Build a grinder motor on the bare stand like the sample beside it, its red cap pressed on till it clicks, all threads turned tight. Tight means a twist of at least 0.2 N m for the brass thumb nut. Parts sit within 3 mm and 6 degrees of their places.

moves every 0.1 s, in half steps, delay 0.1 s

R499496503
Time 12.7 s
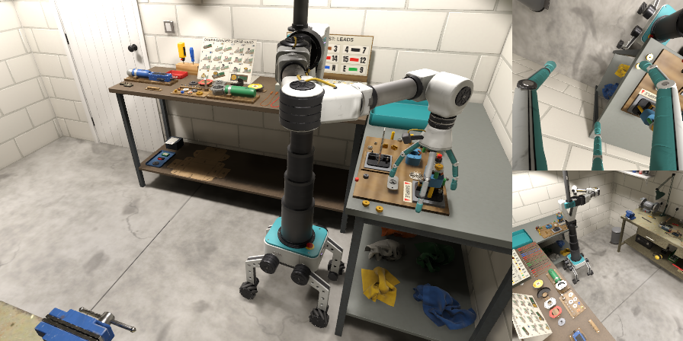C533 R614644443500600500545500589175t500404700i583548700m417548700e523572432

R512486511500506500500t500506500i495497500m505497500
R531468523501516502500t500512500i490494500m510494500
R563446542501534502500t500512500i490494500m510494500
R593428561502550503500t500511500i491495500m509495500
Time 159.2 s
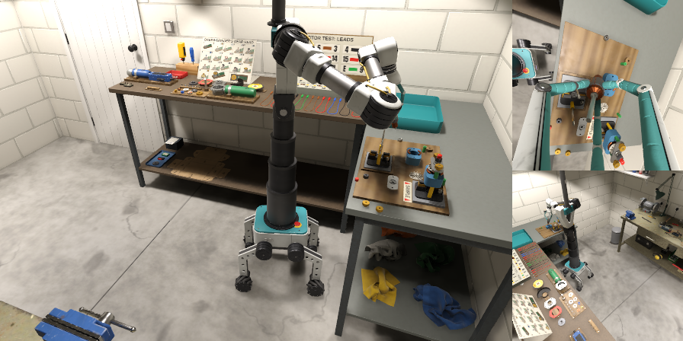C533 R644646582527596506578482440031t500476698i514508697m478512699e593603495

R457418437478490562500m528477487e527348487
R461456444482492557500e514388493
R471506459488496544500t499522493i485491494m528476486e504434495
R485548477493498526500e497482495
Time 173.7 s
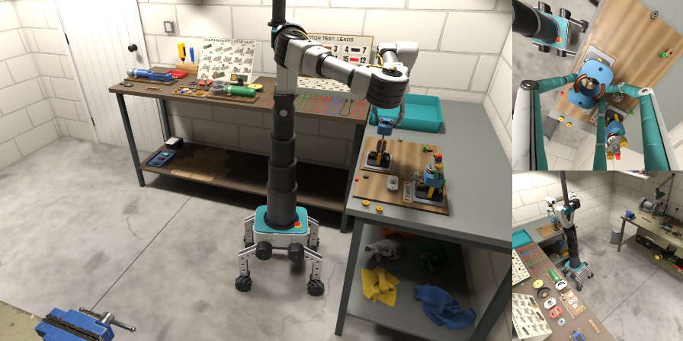C533 R636653566500600501593500462043t500451699i509515696m491515696e591584486

R497502502
R497494502
hold
Ri504469495m495470495
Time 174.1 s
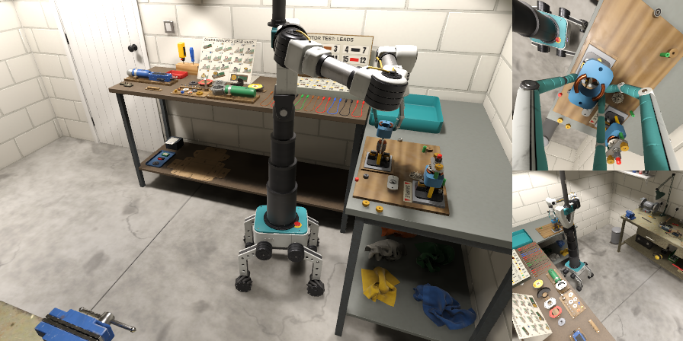C533 R636655565500600501593500462043t500451699i509515696m491515696e591585486

hold
R498500504
R498514504
R498532504
R497542502
R497548502
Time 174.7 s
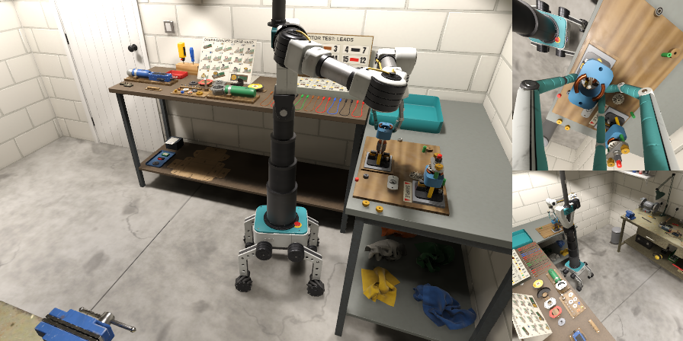C533 R637658566500600501593500462043t500451699i509515696m491515696e590586486

R497548502t500545491i481479489m518479489e494520502
R497550502e494520502
R497550502e495520503
R498544501t500543491i487478491m514478491e494520502
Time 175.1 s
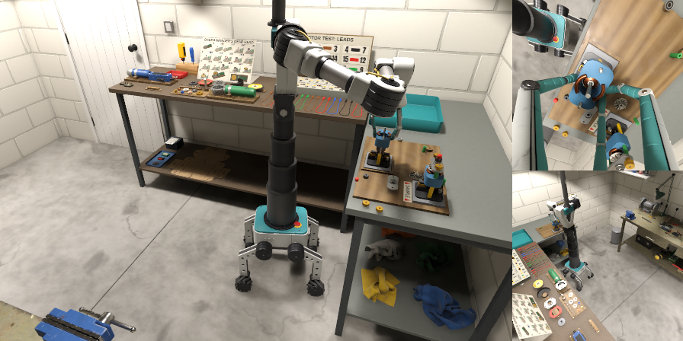C533 R636669566500600501593501462042t500452699i506517695m494517695e590591487

R501534502t500539492i491478493m510478493e494518502
R501518502t500536493i495479494m506480494e494510499
R499506503t500535493i497481495m505481495e497504499
R499498503t500534494i498481496m504481496e496502498
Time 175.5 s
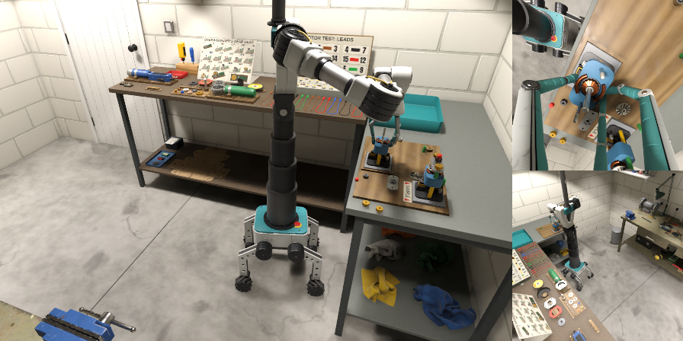C533 R636675566500600501593501462043t500452699i506517695m494517695e589594487

Rt500536493i496480495m506480495e499496498
Rt500538493i494478495m507478494
hold
hold
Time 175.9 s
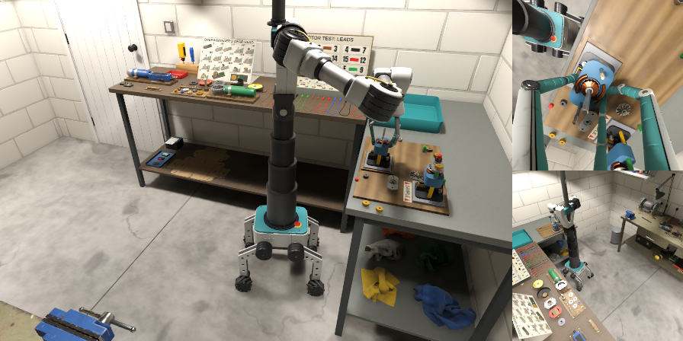C533 R636675566500600501593501462043t500452699i506517695m494517695e589594487

R499494503
Ri495477495m507478494
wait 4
Ri496477495m506478494
hold
Rt500537493i495481495m507481495
R497498502t500518498i497492498m504492498
Rt500499500i500500501m500500501
Ri501500500m499500500
Rt500498500i502500500m498500500
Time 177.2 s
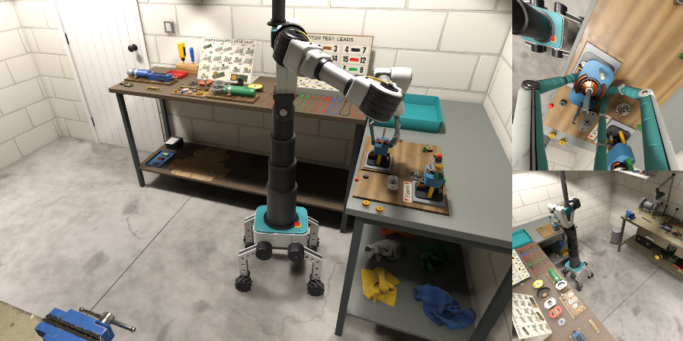C533 R636675566500600501593500462046t500450699i506518695m493518695e589594487

Rt500499500i503500500m497500500
Rt500498500i504501500m496501500
Rt500492500i520505503m481505503
R499498503t500487500i532509503m469508503
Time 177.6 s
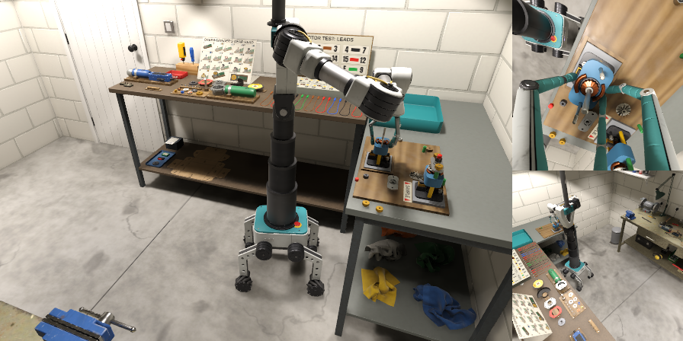C533 R636675566500600501593501462055t500446699i513519696m486519696e589594487

Rt500486500i533509503m468509503
Rt500493500m479506501
Rt500499500i510502501
Rt500503500m496500500
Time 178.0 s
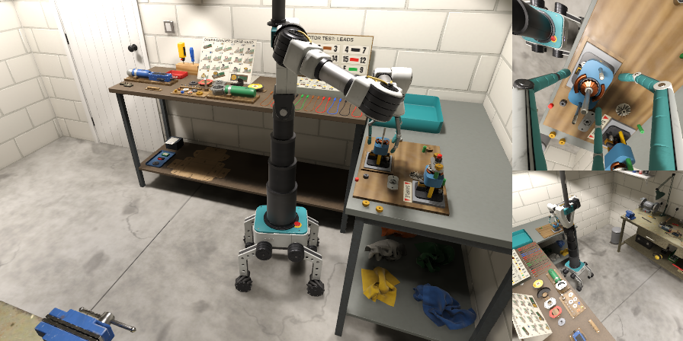C533 R636675566499600501593501462103t500434699i546528699m454528699e589594487

Rt500504500
Rt500505500
Rt500505500
Rt500505500
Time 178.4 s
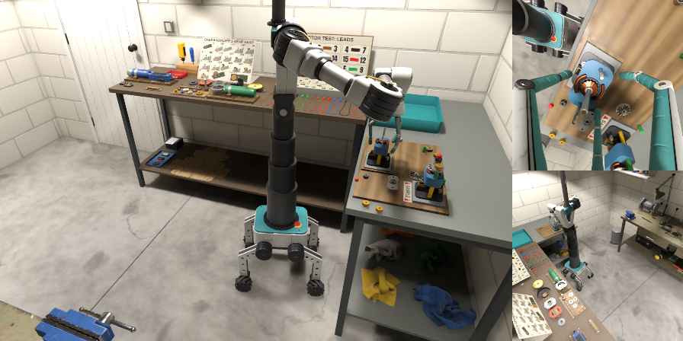C533 R636675566500600501593501462101t500439699i548528700m453527699e589594487

Rt500504500
Rt500504500
R497480502499500498500
R498450501
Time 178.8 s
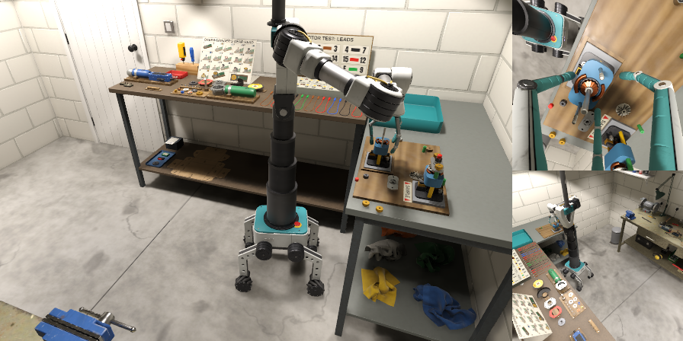C533 R636675566500600501593501462097t500444699i548528700m453527699e589594487

R499424503
R499410503
R499406503
R498406501
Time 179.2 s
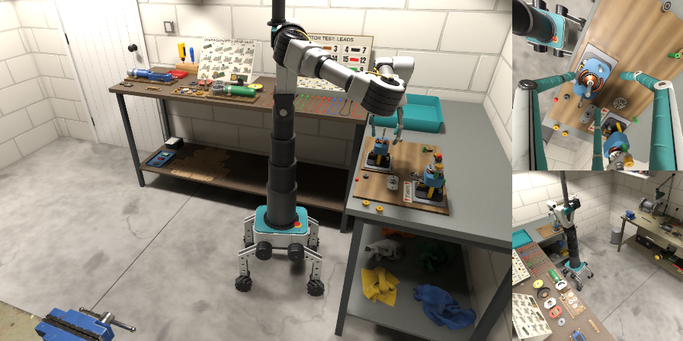C533 R637661566501600501593500462097t500445699i548528700m453527699e590588486

R497424502
R497454502
hold
hold
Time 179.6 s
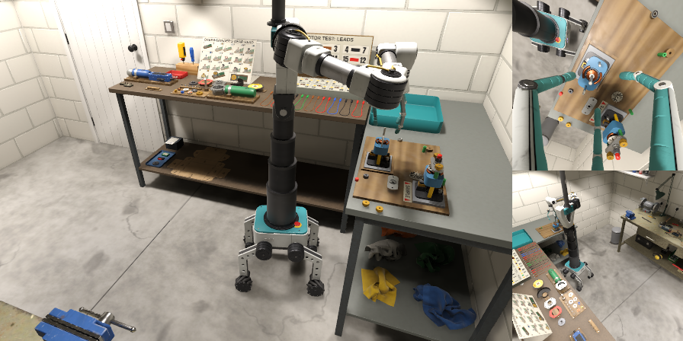C533 R636652566500600501593500462097t500445699i548528700m453527699e591583486

hold
R507488496t500504500i497498500m503498500
R516480485t500509500i493495500m508495500e493484493
R536470467t500512500i490494500m511494500e491476489
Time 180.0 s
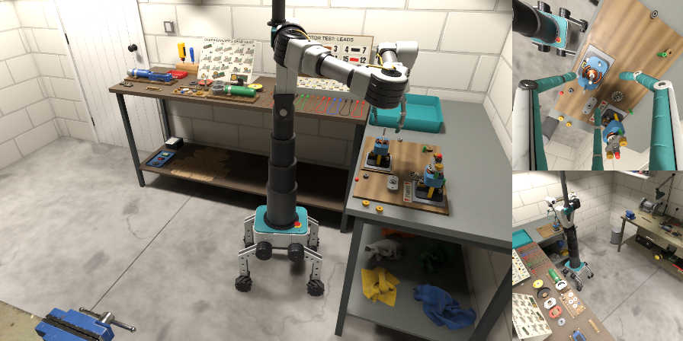C533 R637651565500600500593500462090t500449699i545526700m456525699e591583486

R550468453t500512500i490494500m511494500
R562476441t500512500i490494500m510494500
R568490436t500512500i490494500m510494500
R571516432t500512500i489494500m510494500
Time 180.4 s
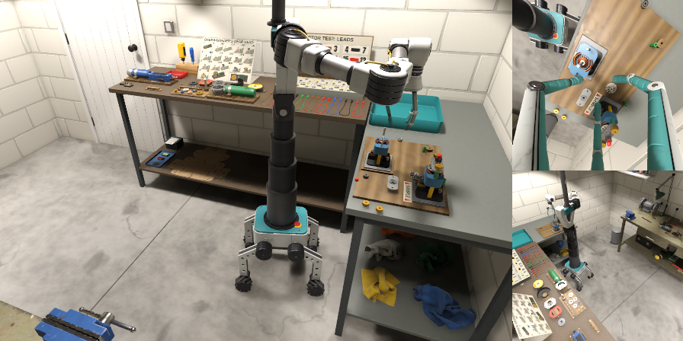C533 R647647555500600501593500462058t500465699i532518700m469518699e589579484

R571538432t500511500i489494500m510495500
R571558432t500505499i493496498m507496499
R571570432t500522493i473484490m527485491
R571578432t500502500i498499500m502499500
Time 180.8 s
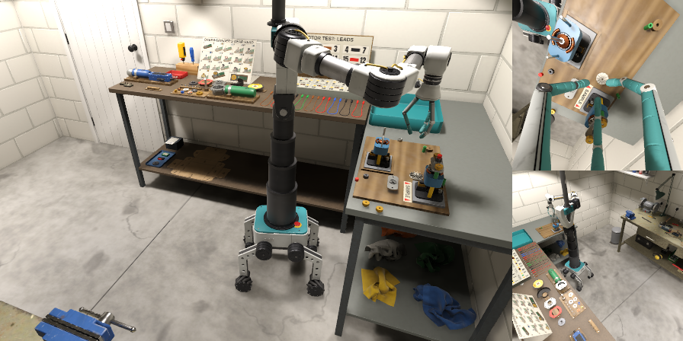C533 R660656544499600501593501462026t500480697i517510697m484509697e589583485

R571578432t500513497i484491495m515491495e512526514
R571578432t500490504i512507505m487507505e516522518
R571578432
R566580436t500490503
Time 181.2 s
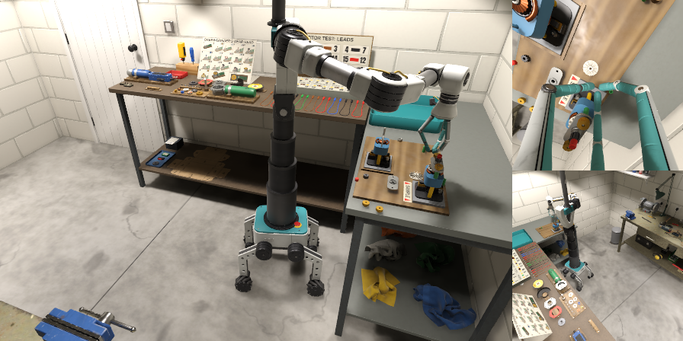C533 R673669532499600501593501462026t500480699i516509698m483510698e592587488

R560578442
R545574456
R529570471
R514554488
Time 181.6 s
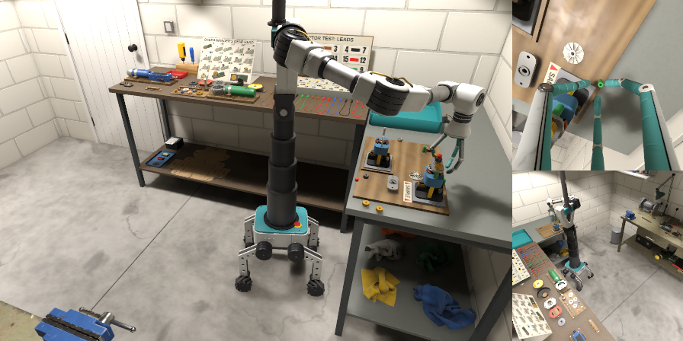C533 R682683523499600501593501462033t500477700i520511699m480512699e596593493

R503538498
R499518503
hold
hold
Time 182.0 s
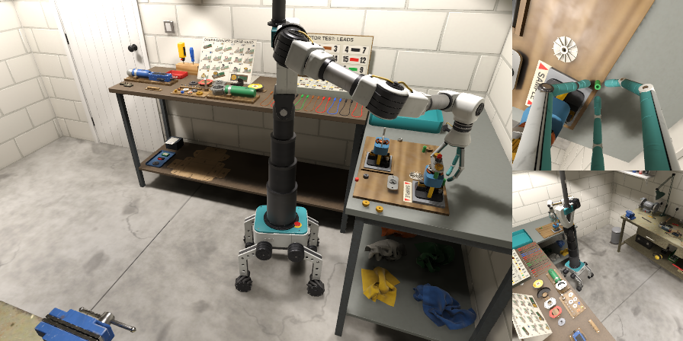C533 R683688523500600500593500462033t500477700i520511699m480512699e596595495

hold
R498518501t500503500i498499500m502499500
R498536501t500508500i493496500m507496500
R498536501t500512500i490494500m510494500
R499518503t500511500i490494500m510494500
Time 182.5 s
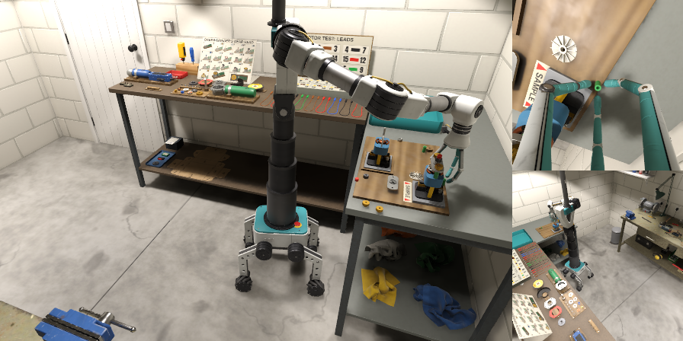C533 R683692522500600500593500462023t500482700i516509699m484509699e597598496

Rt500504499i496497499m505497499
Rt500501500i501500500m501500500
Rt500505498i495497498m505497498
Rt500509497i489494496m510494496
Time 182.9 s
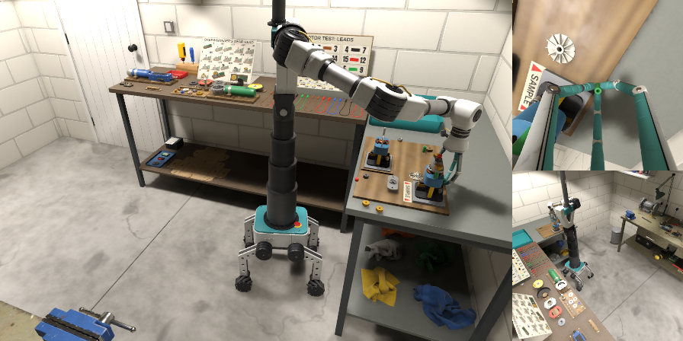C533 R683694522500600500593500462012t500488699i511506699m489506699e597598496

hold
Rt500507498
Rm509495497
R498494501m509496497
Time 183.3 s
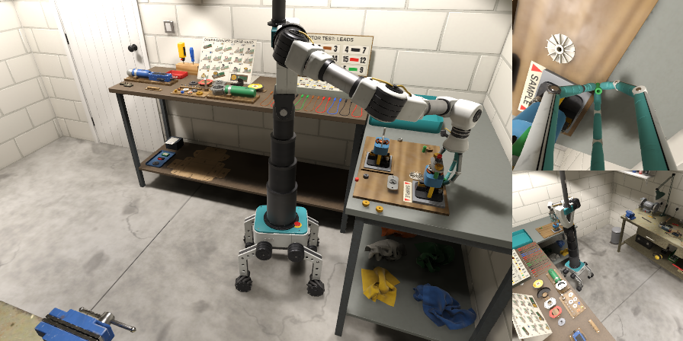C533 R683694522500600500593500462009t500490699i510506699m490505699e597598496

R498478501
R497456502e502478492
R498424504e500464486
R492400505e496454479
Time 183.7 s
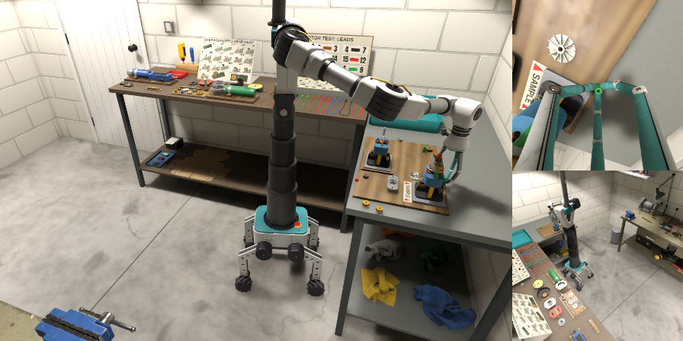C533 R683690522500600500593500462009t500490699i510506699m491506699e596595494

R473384520
R446378538i489494496
R414378558i488493496m510495497
R392380573t500508497i487493495m511494496
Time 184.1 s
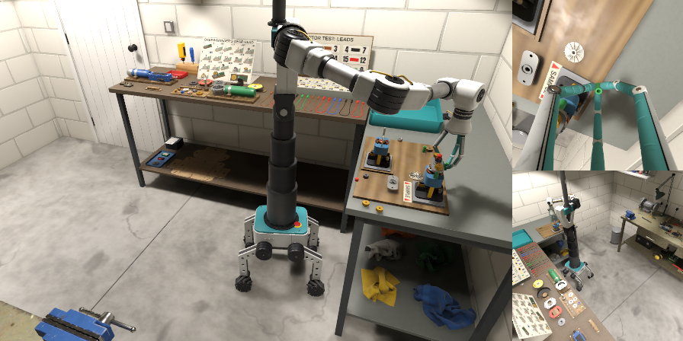C533 R678671526501600500593499462008t500490699i510506699m491506699e592587488

R380388583t500509497i486492494m512494495e455456457
R375404586499500503500i485492494m513493495
R375432586
R375464586
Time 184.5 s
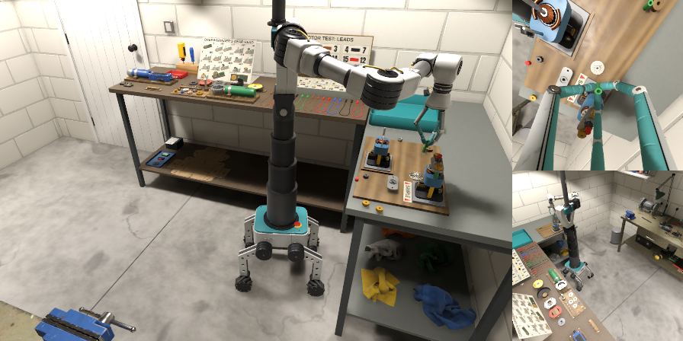C533 R658653539501600500593499462008t500491699i510506699m491505699e585580481

R375490586m513494495
R378504584
R396510571e488506493
R419514555
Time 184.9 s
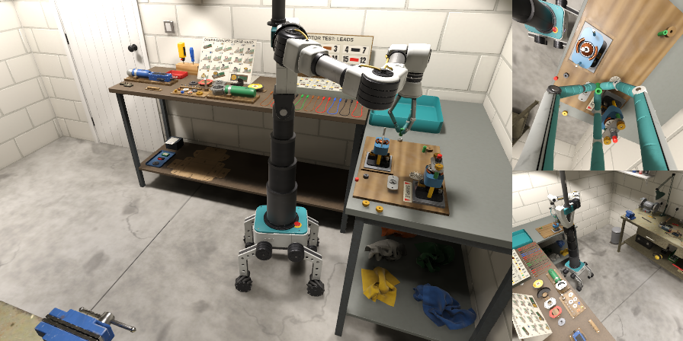C533 R637651553501600500593499462008t500491699i510506699m491505699e582582479

R453512533
R478506517
hold
hold
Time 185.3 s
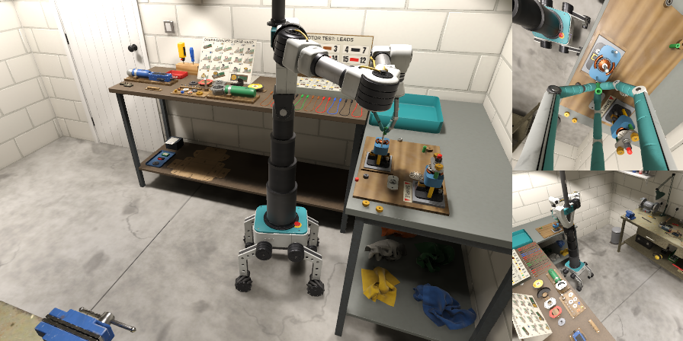C533 R629653558500600500593500462008t500491699i510506699m491505699e582582479

hold
R497502502
R497506502
R496512501
R497514502
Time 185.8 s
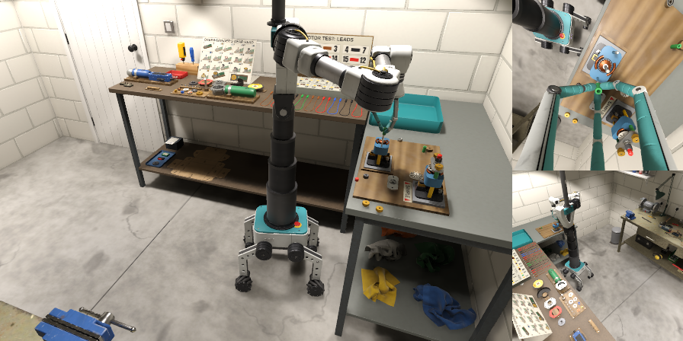C533 R628654558500600500593500462008t500491699i510506699m491505699e582583479

R497510502
Ri486491494m514495495
hold
hold
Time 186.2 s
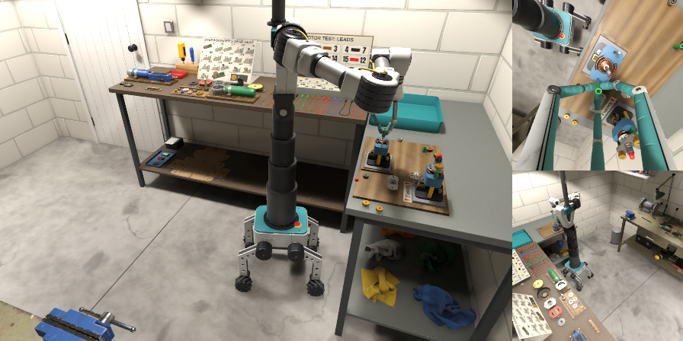C533 R628656558500600500593500462008t500491699i510506699m491506699e582583479

R498514504
R498532504
R498550504
R498556501
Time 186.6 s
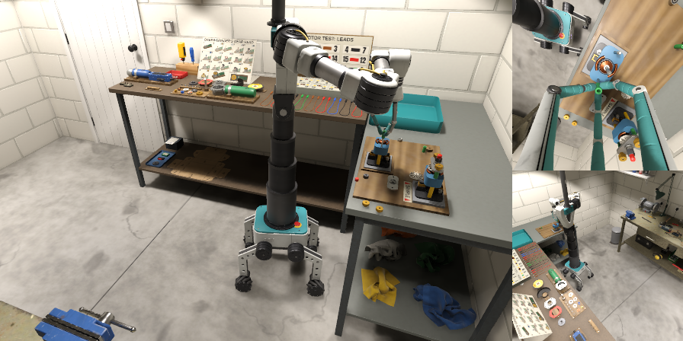C533 R628659558500600500593500462008t500491699i511505699m492506699e581586480

R498548501i485493494m512493495
R498536504
R498518504
R498508504
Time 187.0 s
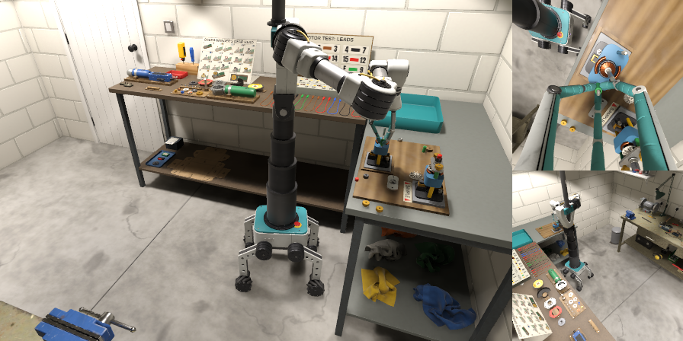C533 R628666558500600500593500462008t500491699i510506699m491506699e581589480

hold
hold
R498498501t500504499i492496498m507497498
Rt500499500i500500501m500500501
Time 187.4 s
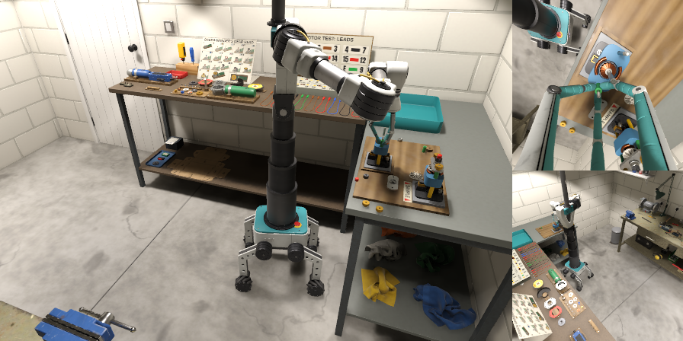C533 R628668558500600500593500462008t500491699i510506699m491506699e581590480

R499496503i501500500m499500500
R499492503t500499500i501501500m499501500
R499478503t500498500i501501499m498501499
R499460503t500497500i502501500m498502500
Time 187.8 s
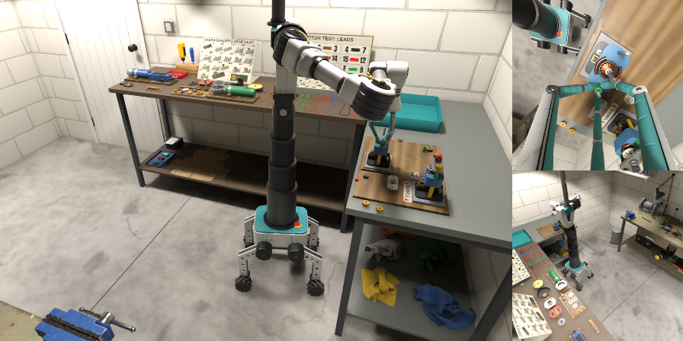C533 R628667558500600500593500462012t500489699i512507700m489507700e581589480

R507430507500496500500t500491500i507504500m493504500
R521406515500492500500t500490500i507504500m492505500e519454504
R558402531500482500500e552448528
R592420545500472500500i503502500e572462548
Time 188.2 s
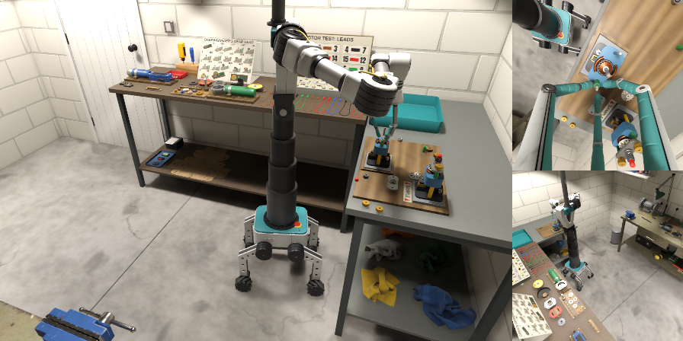C533 R630656559500600500594500465029t500479699i519510700m482511699e585583481

R618476559500464500500t500499500i501501500e585492569
R628532565500460500500m499500500e587518582
R631580565499458498500
R632604564499458498500
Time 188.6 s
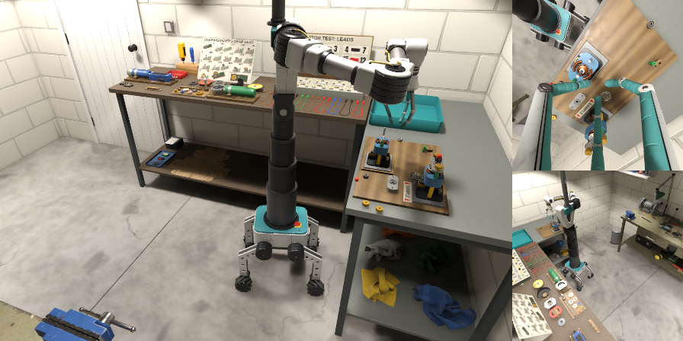C533 R650653569499600500599501485033t500477699i520512700m480512699e600583495

R634616563499458498500
R634620563501458497500
R632620564501458497500e563548629
R629614562499458496500
